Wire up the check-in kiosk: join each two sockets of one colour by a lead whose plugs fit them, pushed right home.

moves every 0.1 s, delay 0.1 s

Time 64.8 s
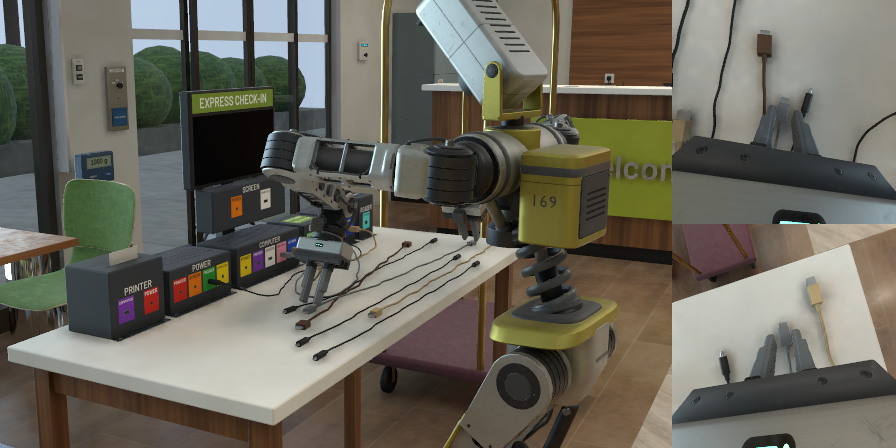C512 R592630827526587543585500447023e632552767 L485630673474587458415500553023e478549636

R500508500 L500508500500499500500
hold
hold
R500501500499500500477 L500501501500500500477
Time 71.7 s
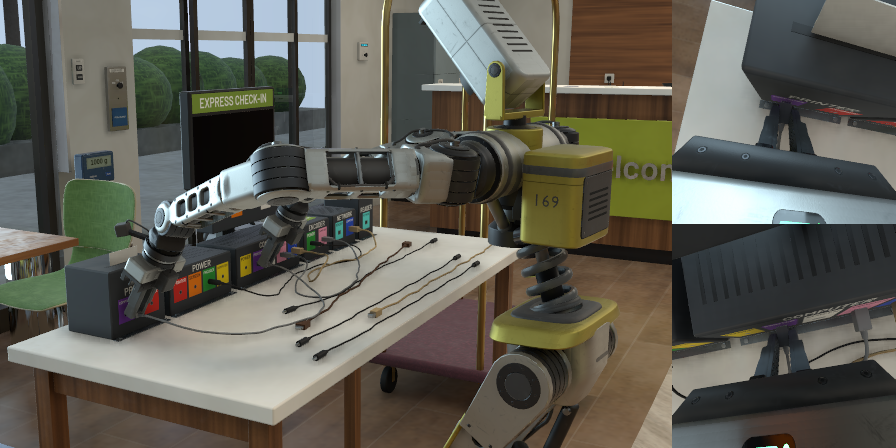C512 R457623732456587524548500587015e549558734 L404623636456586524548500588015e477549577

hold
L488502507
hold
hold
R495501503501500501500 L495501503501500501500
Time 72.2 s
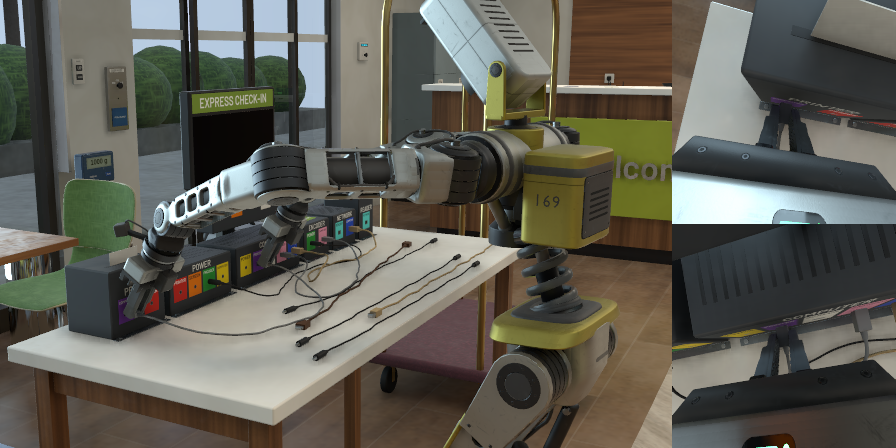C512 R457623732456587524548500588015e549558734 L404623636456586524548500588015e477550578

R500500500500500500500 L500500500500500500500
R501500499 L501500500
R501500500 L501500500
R501500500
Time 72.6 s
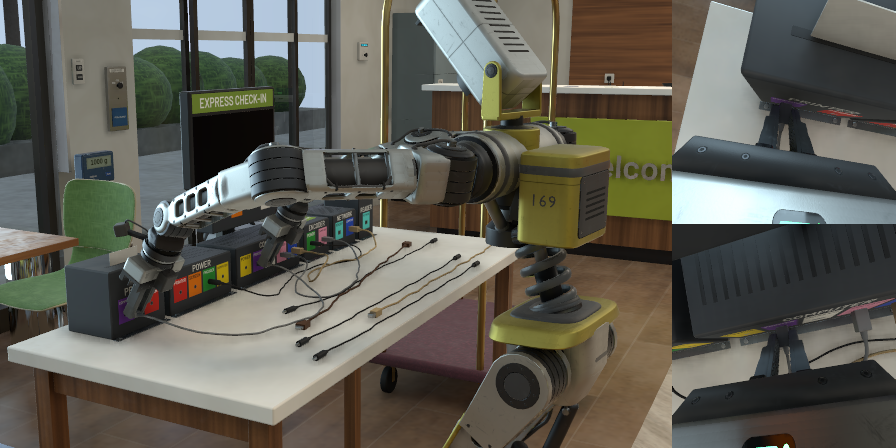C512 R457623732456587524548500588015e549557735 L404623636456586524548500588015e477549577

hold
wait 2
R501500499500500500513 L501500500500500500513
hold
R501500500
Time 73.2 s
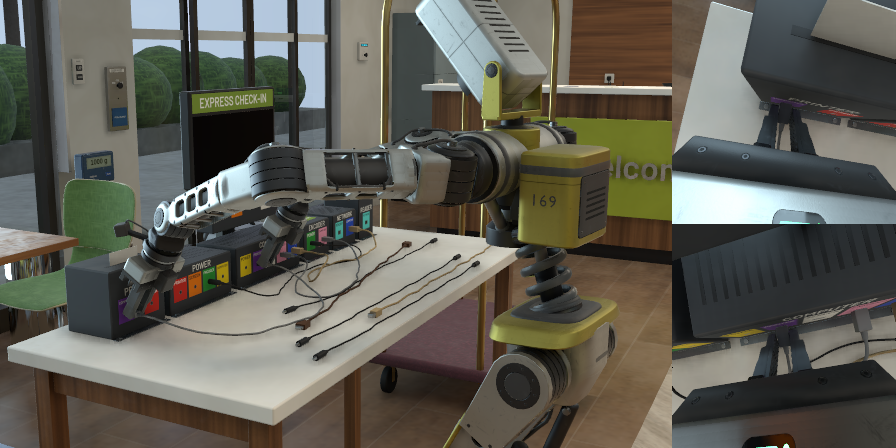C512 R457623732456586524548500588028e550557735 L404623636456586524548500588028e478549576

hold
R502497499 L502497499
R505493497e502489504 L505493497
R510487495e504485508 L510487494500499500500
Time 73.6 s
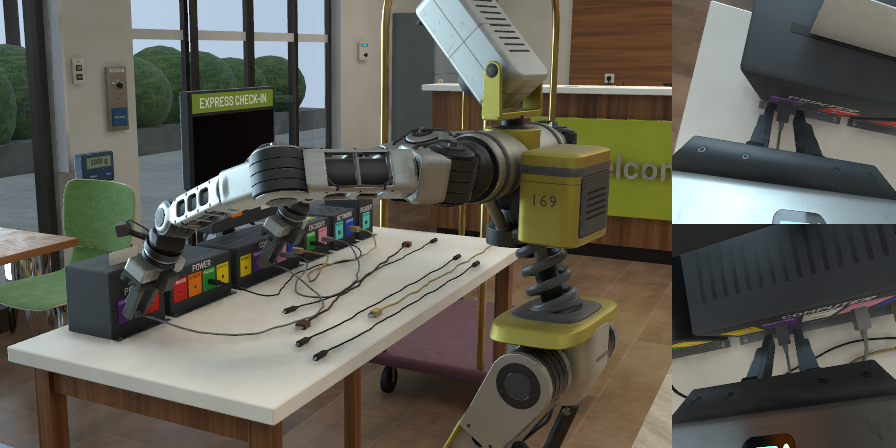C512 R458622731456586524548500588028e550555736 L405622636456586524548500588028e478549575

R516480493500502499500 L516481491500497499500
R521479498500507500500 L520480493500494500500
R525485508500511500500 L524485497500489500500
R528492521500514500500 L526492502500485500500
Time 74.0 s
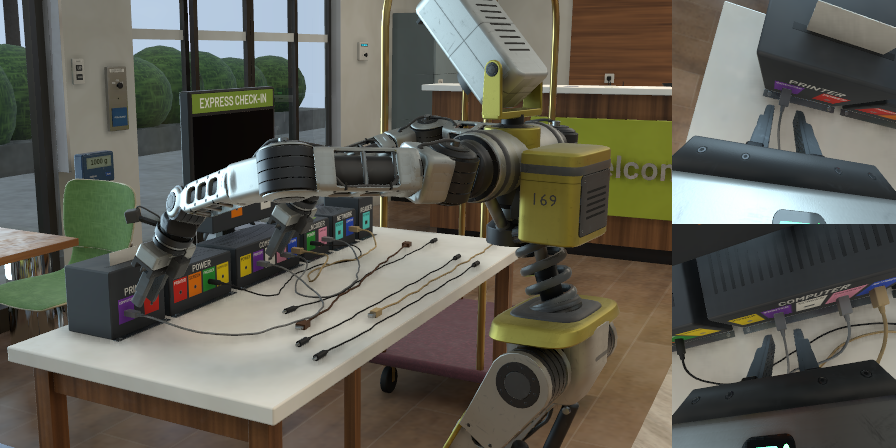C512 R465615730457586526552500585028e553549741 L411615633455586522544500590028e482547569

R531498532499516500500e519492520 L528497506500483500500
R532500537499516499500e521493520 L530500508500483500500
R532500538500516499500e522495519 L531500509500483500500
R533501538500516500500e522495518 L531500509500483499500
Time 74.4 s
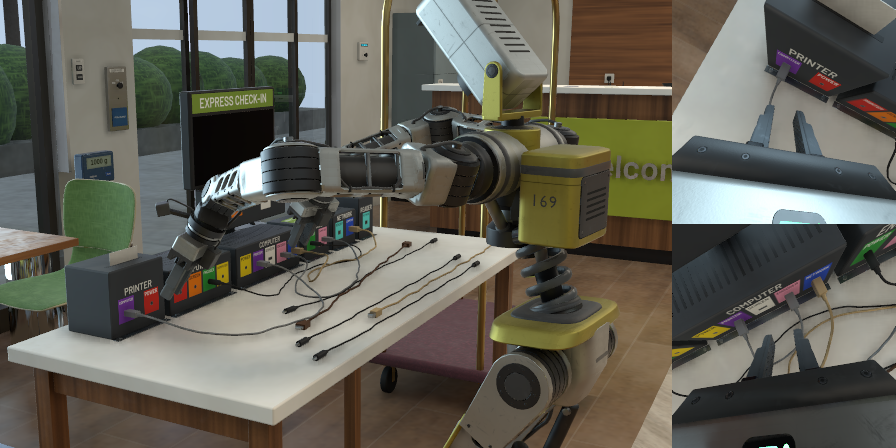C512 R478613742464587535570500571028e562546750 L424613635450586510521500598028e483546567

R533501539500516500500 L530501509500483499500
R533500539500516500500 L530501509500482500500
R533501538500516499500 L530501509500482500500
R533501538500517499500 L531501509500483499500e491493522
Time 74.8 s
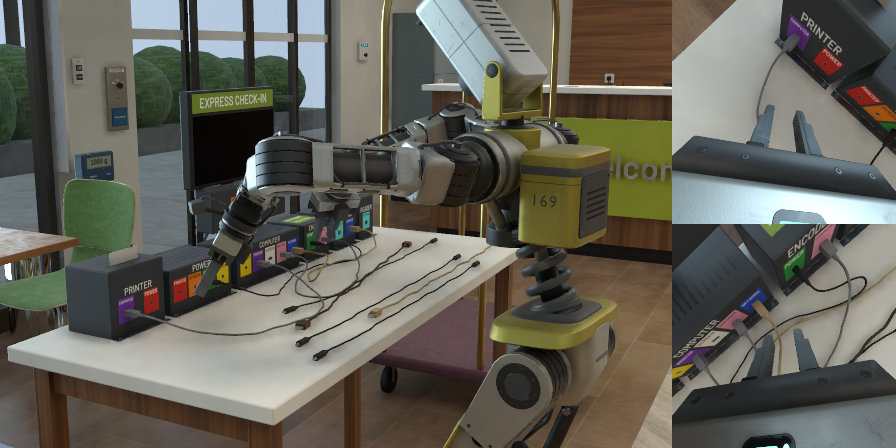C512 R492613759474587542586501552028e572544758 L437613639450586497495500600028e480545573

R533500538500517500500 L531501509500483499500e491494525
R533500538500516500500 L530501509500483500500e492494525
R533501538500516500500e521499509 L530501509500483500500
R533501538500516500500e521498508 L530500508500483500500
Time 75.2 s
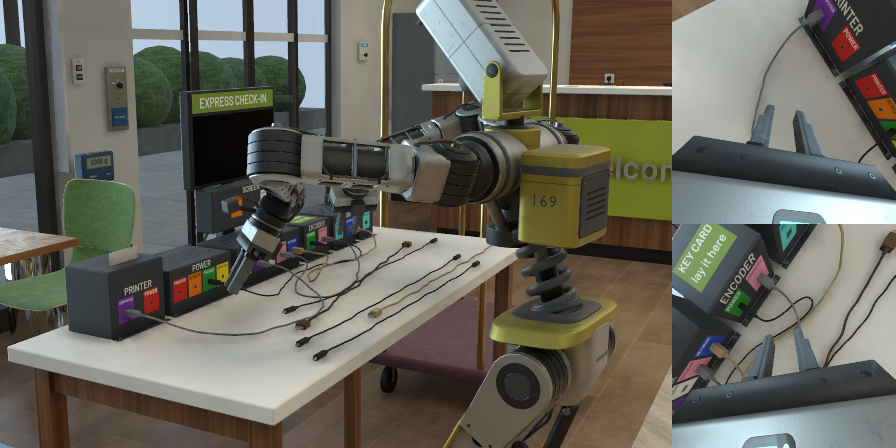C512 R507613777485587548596500528028e583545763 L451613643452586484469501595028e476542583

R532500538500516500500e520501507 L531501508501483500500
R532500538500516499500e518501505 L531501509501483500500
R533500538500516499500e517502505 L530501509500483499500
R533500538501516500500e516501504 L530501509500483499500
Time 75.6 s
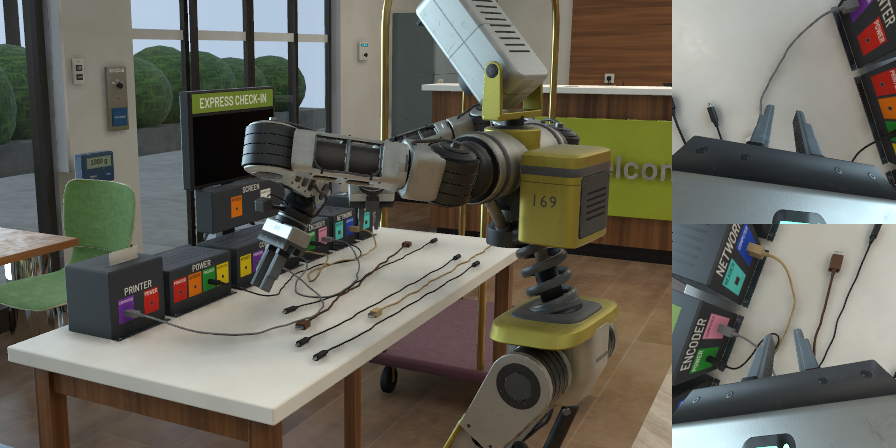C512 R521614794498587549600500504028e591544766 L464613647458586473446500584028e473541595

R533501538501516500500 L530501509500482500500
R532500538500516500500 L530501508500482500500
R532501537500516500500 L529501508500483500500
R528506533500516500500 L525506505500483500500
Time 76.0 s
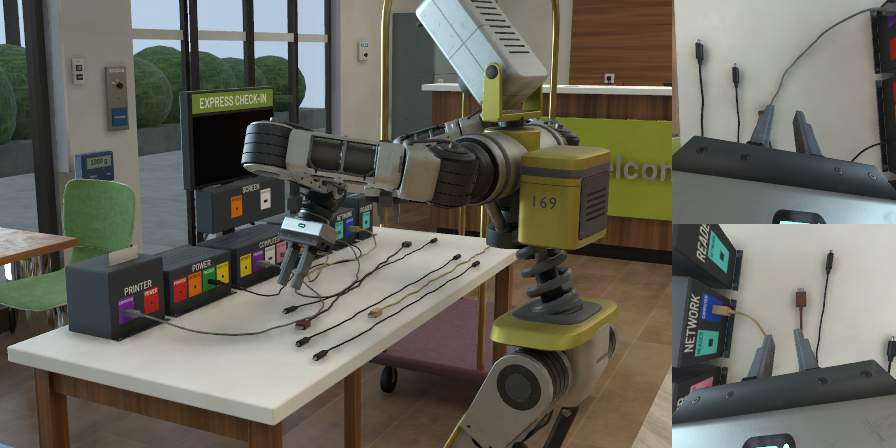C512 R536613811510587549598500479028e598546768 L478614651466586463425500567028e472542607

R521513526500516500500 L516514501500483500500
R513520518500514499500 L507521497500486500500
R508524511501510499500e486510497 L500524494500489500500
R504520506501506500500e490508498 L497520494500493500500
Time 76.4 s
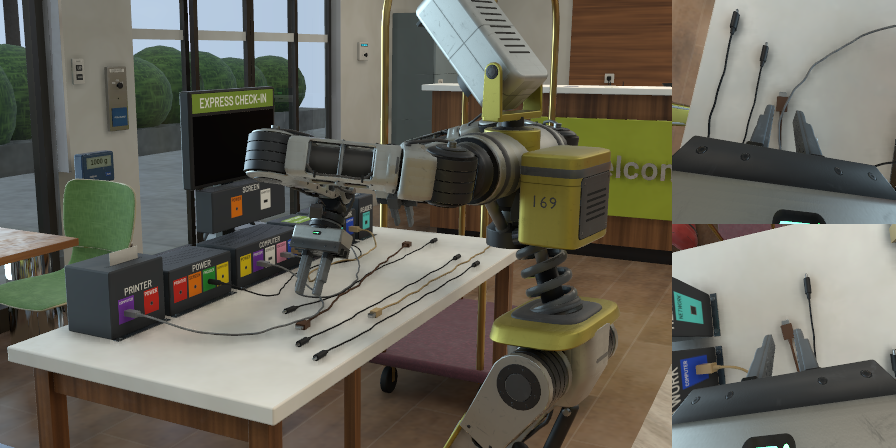C512 R546619823522587544590500457028e596551768 L485619651476586455412500547028e472547614

R501511503 L498512496
R500505501
L500501500
R500500500
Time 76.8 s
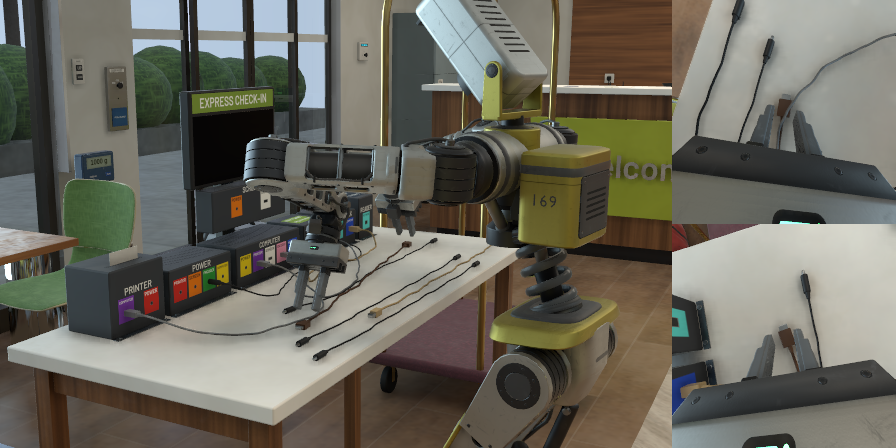C512 R547625824524587544588500452028e593553767 L485625650479586454409500541028e472550613

hold
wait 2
L497500492
L493501483501501499500
L490503476
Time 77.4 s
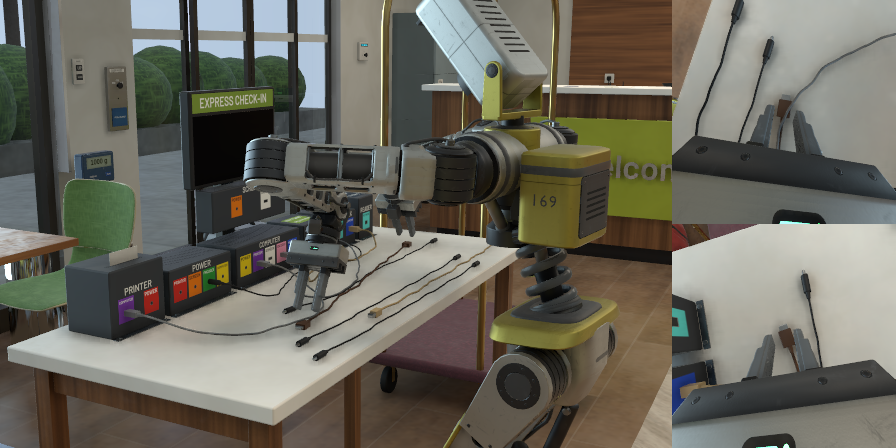C512 R547625825524587544588500452028e593553767 L484625649479586454409500541028e472550612

L489504474500501500500
L490505476
L492507481500501500500
L496511489
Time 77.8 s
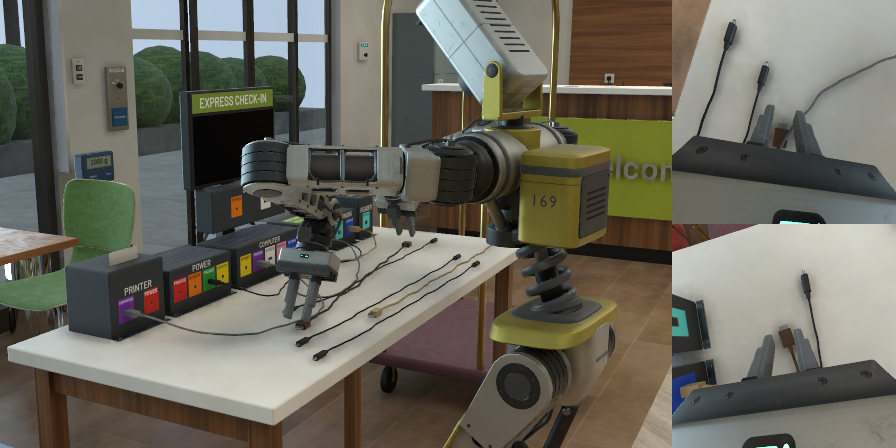C512 R547625824524587544588500452028e593553767 L479627637479587455410500543028e472550598

L499514497500500500508
L499510504
L500505508
L500501511
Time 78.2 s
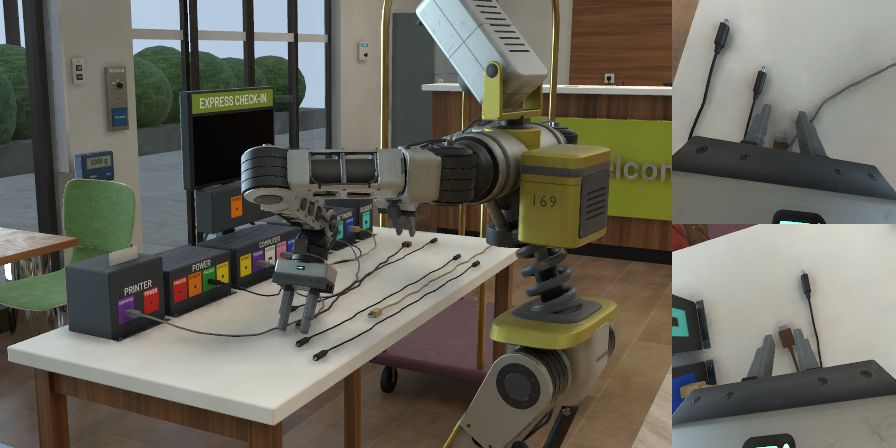C512 R547625824524587544588500452028e593553767 L479632636479587455410500543036e472552598

L500500513
L502500514
L504500513
L506500513
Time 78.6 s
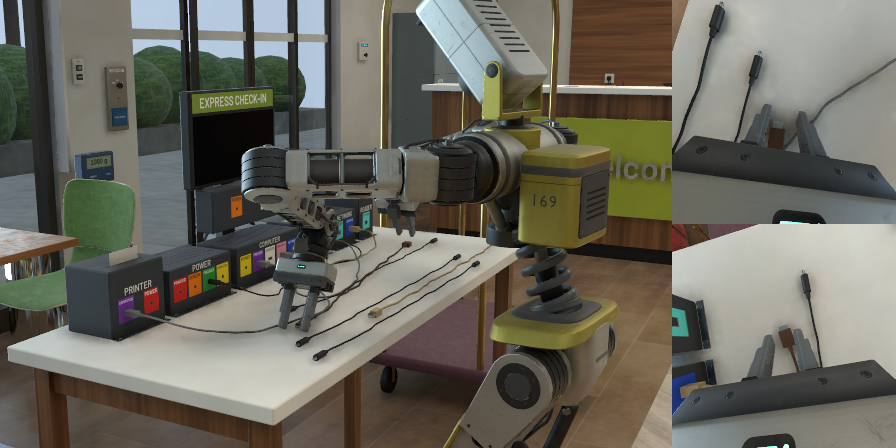C512 R547625824524586544588500452028e593553767 L479632641479587455410500543036e471553604

L507500514
L507500515
L506500513
L504500508
